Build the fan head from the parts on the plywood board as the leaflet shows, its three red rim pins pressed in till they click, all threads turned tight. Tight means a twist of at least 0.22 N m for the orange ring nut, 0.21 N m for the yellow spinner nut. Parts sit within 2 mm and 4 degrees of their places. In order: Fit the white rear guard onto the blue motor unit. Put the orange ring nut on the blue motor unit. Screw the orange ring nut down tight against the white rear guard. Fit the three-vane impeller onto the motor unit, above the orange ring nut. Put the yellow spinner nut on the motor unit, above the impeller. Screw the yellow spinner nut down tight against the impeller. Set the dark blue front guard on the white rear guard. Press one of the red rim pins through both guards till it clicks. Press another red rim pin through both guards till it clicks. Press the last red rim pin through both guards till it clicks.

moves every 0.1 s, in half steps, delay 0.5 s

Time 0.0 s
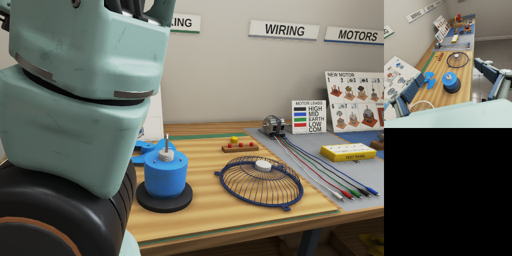C521 R469510374569544557564501423138e493444298

hold
B500499500
B500496500
B500492500
B500488500
B501484500
B501481500
B500478500
B500475500
B501472500
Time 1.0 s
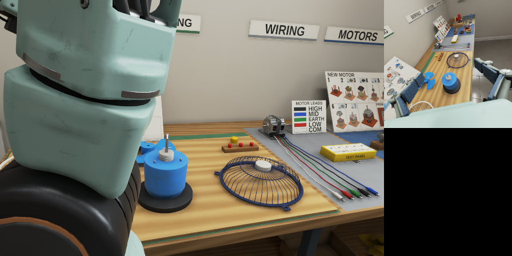C521 R472510374569544557564501423138e496444299

B501469500
B501467500
B501465500
B501464500
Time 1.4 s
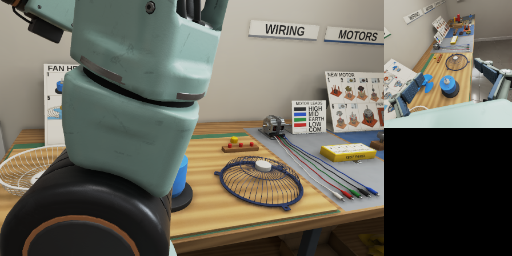C521 R481510375569544557564501423138e505444300

B501462500
B501462500
B501462500
B501463500
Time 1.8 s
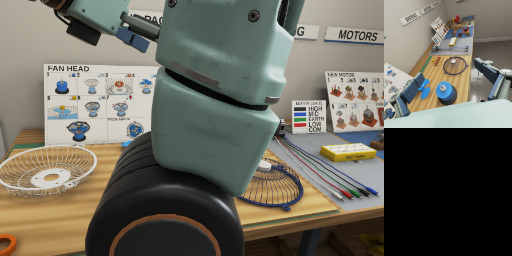C521 R494510377569544557564501423138e519444302

B501463500
B501464500
B500465500
B500467500
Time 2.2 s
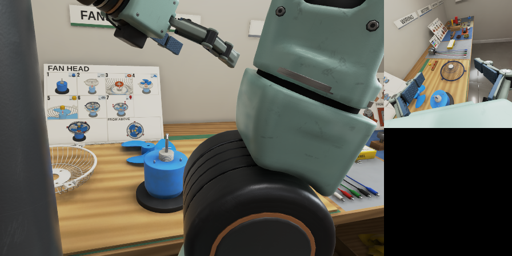C521 R510510379569544557564501423138e536444304

B501469500
B501471500
B501475499
B501478499
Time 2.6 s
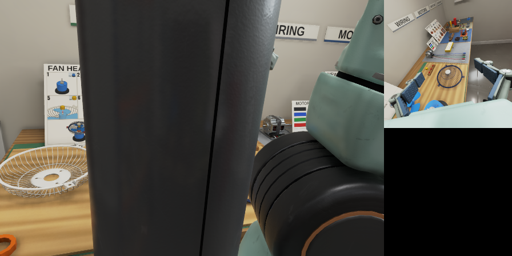C521 R526510381569544557564501423138e552444305

B500481500
B500484501
B500488500
B500492500
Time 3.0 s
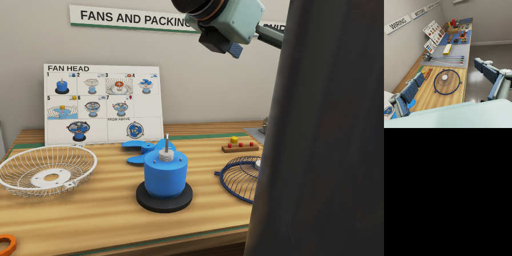C521 R540510382569544557564501423138e565444307

B500496500
hold
hold
hold
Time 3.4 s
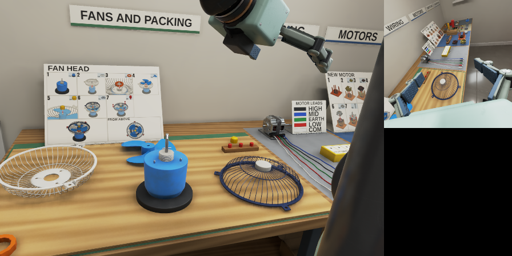C521 R547510383569544557564501423138e572444308

hold
Re493498487
hold
R494498501500500502460e488498486
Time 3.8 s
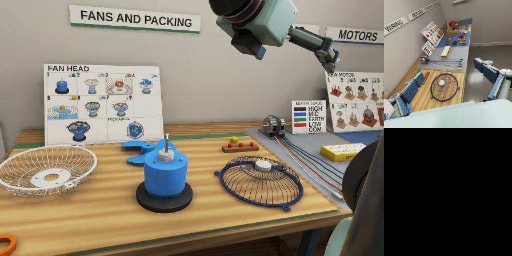C521 R549510383569544557564501423138e573444308

R475492508504502507460
R451486512508504515460
R424484518510504524460
R405484525511506530460
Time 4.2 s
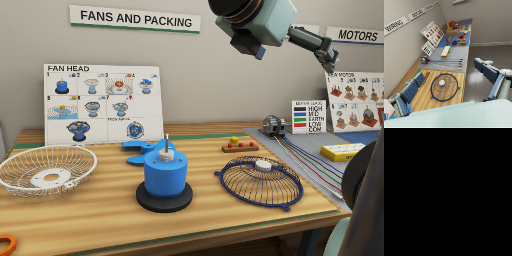C521 R549510383569544557564501423138e572444306

R400496528512508532460
R396510531510508535460
R398528529507508537464
R406542527505510538500
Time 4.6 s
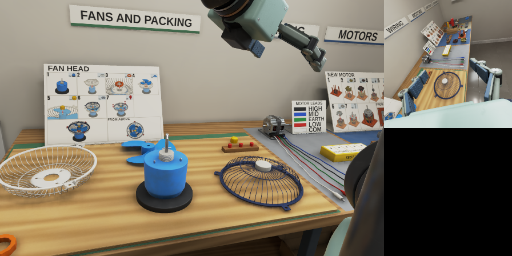C521 R541508385566548558562509422107e565443305

R412554526503512538500
R417562522501512537500
R422570519497514538500
R426578518495516538500
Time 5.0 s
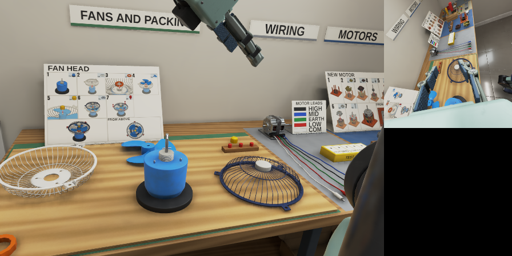C521 R519508392557559558551530419048e549443307

R430582517495518538500
R432584515493522541500
R433586512491524541500
R435586514490524542500
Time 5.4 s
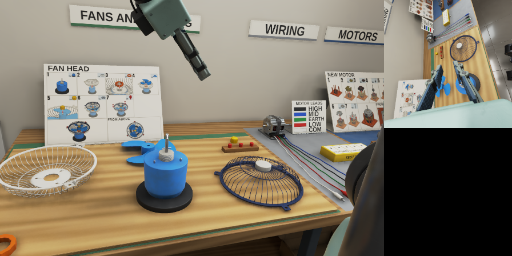C521 R499521397544572554533543416034e534445310

R435588514488528544500
R435586514487532546500
R434586518486536551500
R434580524484540553500
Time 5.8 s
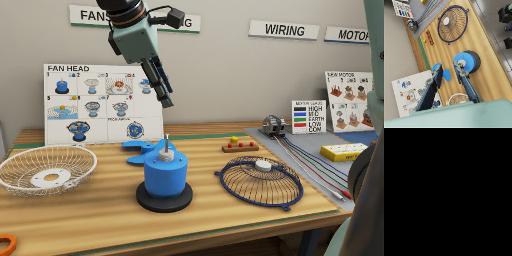C521 R484539401529585544506545411034e523449315

R434572533483546556500
R432564541482550560500
R440548551482552562500
R449536562484552561500
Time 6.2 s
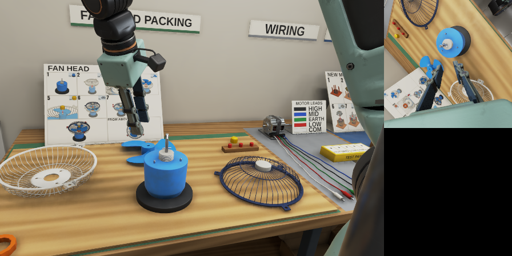C521 R469558404508594532472533410034e515455324

R458524566486546553500
R465522560488540544500
R473524542493524529500
R480526521
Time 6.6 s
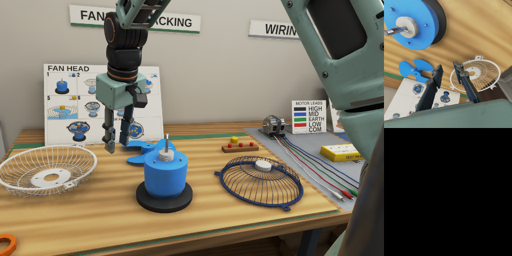C521 R454573412477595522434501425034e514461339

R489516505
R496506501
hold
hold
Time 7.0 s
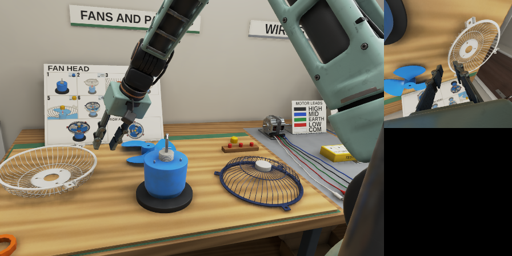C521 R445580426452584525418468451034e520467354

R489518505500502500500
R479534513
R473546517
R474544519
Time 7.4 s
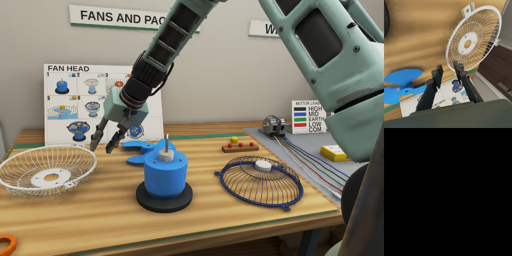C521 R443582427450583525419466453034e520469356

R477536514
R482530511
R491516504
R496504501
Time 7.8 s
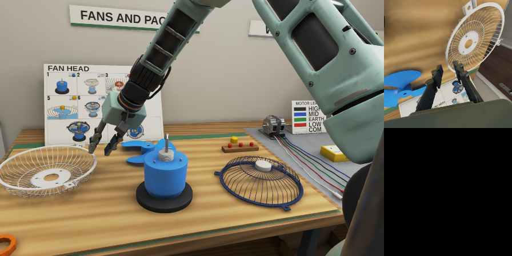C521 R439587429451583526418466453034e516475359

hold
R500500500500500502466
hold
hold
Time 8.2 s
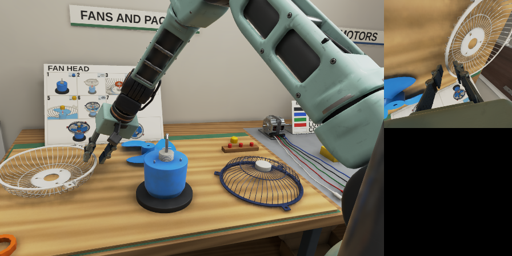C521 R435595432451583526418466453034e512481362

hold
hold
hold
hold
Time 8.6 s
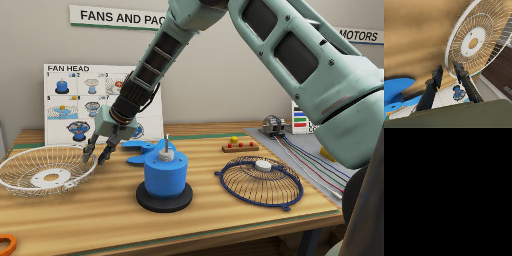C521 R435595432450583526419465453032e513481363

hold
hold
hold
R500478500
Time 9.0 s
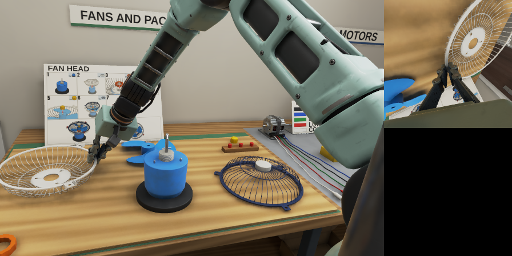C521 R435595432450583526419466453006e513481363

R504456499
R517436496498494500500
R534424494498488500500e534454479
R550416494500482500500e549450480
R556416493500478500500e557454482
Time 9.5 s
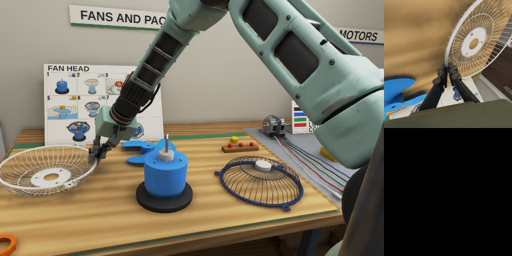C521 R435595432451583526418466453006e513480362

R560416492499478502500e559458481
R562418491499478502500e555462482
R564418491500476500500
R566420490500476500500
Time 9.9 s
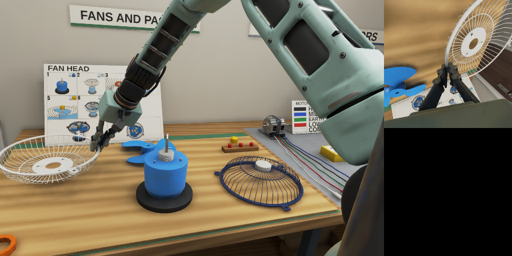C521 R440580431449583523421466448006e520470357

R570426491498476500500
R580434491498474500500
R585454487498474500500
R585472487500476500500
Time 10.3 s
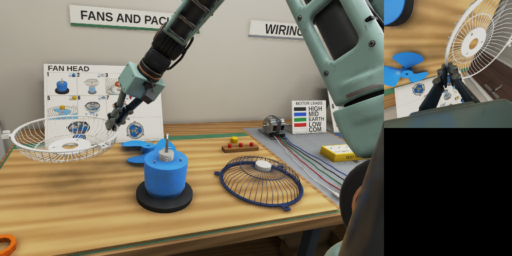C521 R453562429446583514432466435006e532461352

R574490490500480500500
R552504494498486500500
R524508496
hold
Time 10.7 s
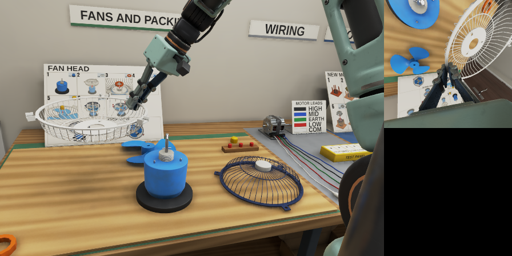C521 R470547427445583503445467423006e542457349

hold
hold
R522502507
R545504516499500502500
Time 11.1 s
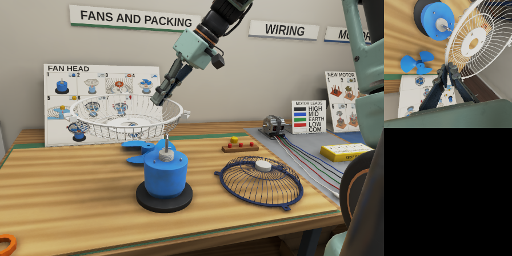C521 R484546425445583496456467417006e546456349

R568506525
R579510528
R569516522
R549524517500500500500
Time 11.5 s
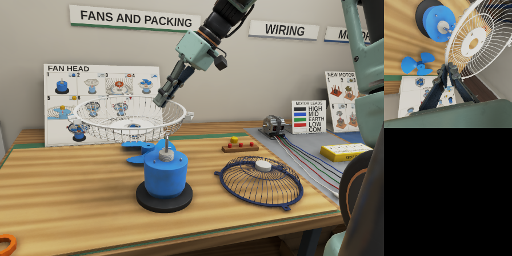C521 R484546425445584496456467417006e547456349

R522540507
R507554502
R500552500
R500540500
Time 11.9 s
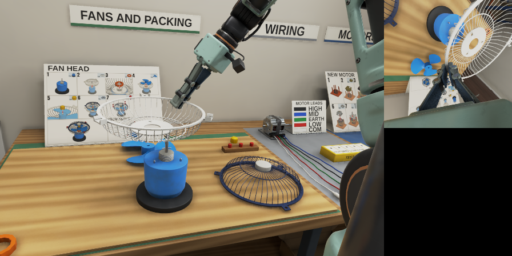C521 R499548430444583496456466417006e552458353

R500522500
hold
hold
hold
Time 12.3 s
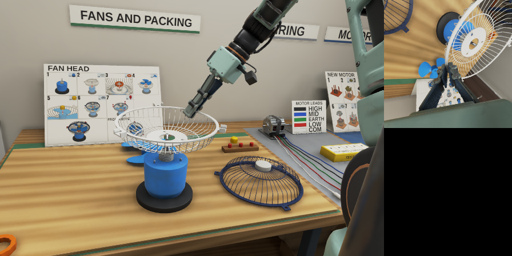C521 R504557432445583496456467417006e553461357

hold
R500500498
R500504498
R500508498
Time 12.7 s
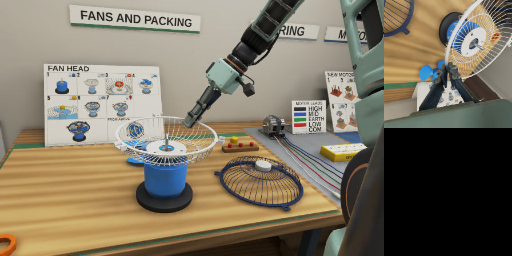C521 R504562432445583496456467417006e553461358

R501510498
R501510498
R500510500
R500510500
R500510500
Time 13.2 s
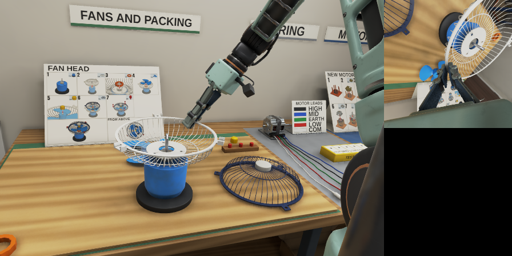C521 R503563431445583496456467417006e553462358

R500510500
R500510500
R500512500
R500508500
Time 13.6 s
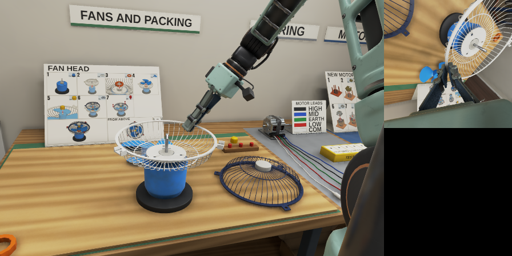C521 R503565431445583496456467417006e553462359

hold
R502500500500500500500
hold
hold
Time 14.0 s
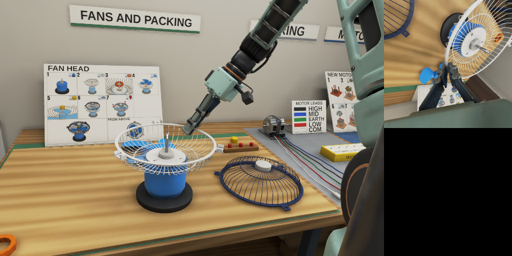C521 R503568431445583496456467417006e553463360

R500502500500500500528
hold
hold
hold
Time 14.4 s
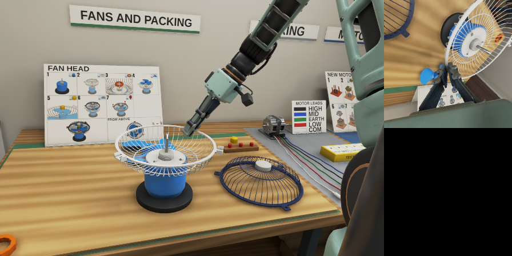C521 R503568431445583496456467417006e554463360

hold
hold
hold
hold
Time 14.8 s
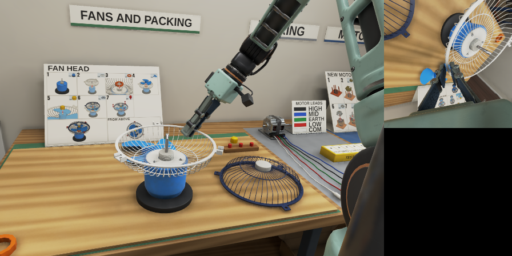C521 R504568431445583496456467417027e554463360

R513480501e496492491
R523460501
R515450494502498500500
R499454486504496499540
R462460470504492501540
R429466455506490501539
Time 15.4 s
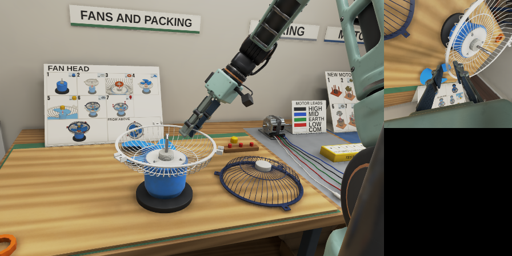C521 R505567431445583496456467417034e553463360

R412474449508488500500
R405478447508488500500
R405482447508488500500
R407482446509488502500
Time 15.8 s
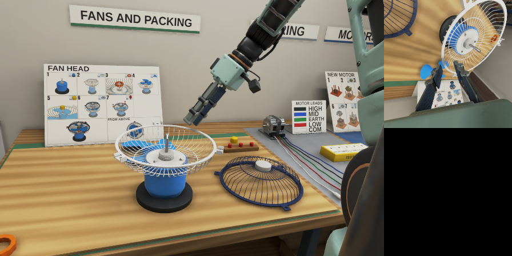C521 R503556428444583497459469414046e553458353

R408486444509490502500
R410494442509490502500
R413506437509488502500
R420518433508488500500
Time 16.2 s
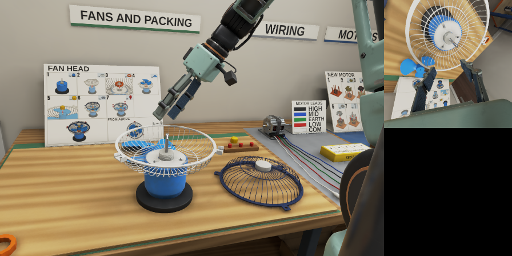C521 R483551417445584497466475409075e547453345

R427530427508488500500
R435540425509488502500
R443548425509488502500
R449556424509488502500
